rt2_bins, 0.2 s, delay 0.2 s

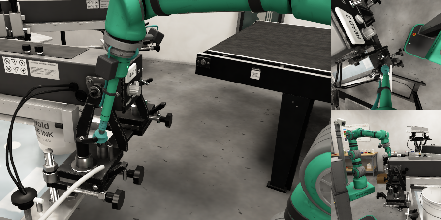R 252 -367 1167, 18 -19 -97, -48 84 -25, 40. Camera 436 197 1528, -47 -77 -44, -86 50 4

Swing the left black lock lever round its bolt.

0 142 129 128 128 128 128 0
